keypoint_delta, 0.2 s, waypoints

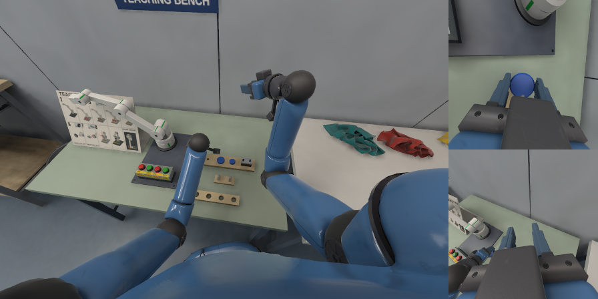R 90 319 526, -39 47 79, 88 -6 47, 36. L -146 640 477, -24 85 47, 36 -38 86, 50. Base. Camera 1507, 0 80 60, 100 0 0

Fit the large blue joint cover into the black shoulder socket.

L474499492498490506518496524 B500500500
